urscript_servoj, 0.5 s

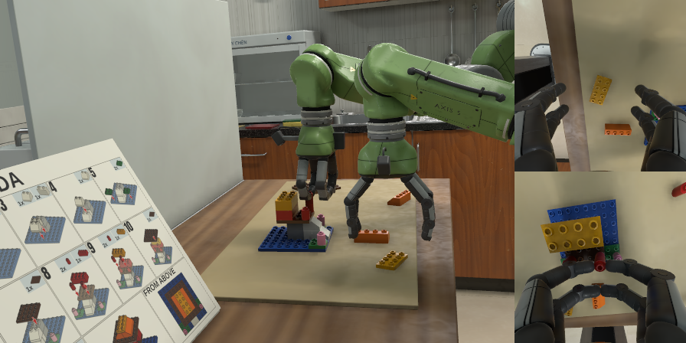R joints -25 8 26 75 129 136 -115, 496 -5 83, 3 0 -100, -2 -100 0, 12, tips 18 -14 130, 18 14 130, -18 7 127, -18 -7 127. L joints -16 -34 45 98 126 140 -37, 344 123 73, -1 0 -100, 100 3 -1, 99, tips 19 58 147, 18 -58 147, -18 -57 147, -18 58 147. Torso joints 772. Base. Camera 234 1015 366, 35 -92 -20, -94 -34 -8
servoj([-0.4402, 0.1414, 0.4500, 1.3030, 2.2443, 2.3660, -2.0048]) # right
rq_move(231) # right
set_thumb([0.018, -0.014, 0.130]) # right
set_index([0.018, 0.014, 0.130]) # right
set_middle([-0.018, 0.007, 0.127]) # right
set_ring([-0.018, -0.007, 0.127]) # right
servoj([-0.2772, -0.5886, 0.7795, 1.7108, 2.1964, 2.4508, -0.6428]) # left
rq_move(54) # left
set_thumb([0.019, 0.058, 0.147]) # left
set_index([0.018, -0.058, 0.147]) # left
set_middle([-0.018, -0.057, 0.147]) # left
set_ring([-0.018, 0.058, 0.147]) # left
set_torso([0.772])
set_base([0.000, 0.000, 0.0000])

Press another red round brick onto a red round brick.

servoj([-0.4387, 0.1327, 0.4843, 1.3009, 2.2095, 2.4160, -2.0428]) # right
rq_move(188) # right
set_thumb([0.018, -0.026, 0.130]) # right
set_index([0.018, 0.027, 0.130]) # right
set_middle([-0.018, 0.023, 0.129]) # right
set_ring([-0.018, -0.023, 0.129]) # right
servoj([-0.2775, -0.5895, 0.7797, 1.7116, 2.1962, 2.4510, -0.6427]) # left
rq_move(53) # left
set_middle([-0.018, -0.058, 0.147]) # left
